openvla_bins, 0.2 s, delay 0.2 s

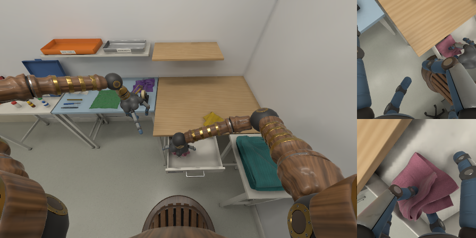R 4 225 986, 0 39 92, -1 92 -39, 8, tips 0 -7 177, 116 0 177, 0 20 180, -115 0 177. L -243 -26 865, 26 55 79, 94 -32 -9, 44, tips 0 32 179, 146 0 158, 0 -32 179, -146 0 157. Base. Head 0 52. Camera 1658, 0 -61 -79

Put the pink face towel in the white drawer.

128 133 128 119 128 128 0 128 128 128 128 128 128 128 128 128 128 128 128 128 128 128 128 128 128 57 128 128 128 128 128 128 128 128 128 128 128 128 128 128 128 128 128
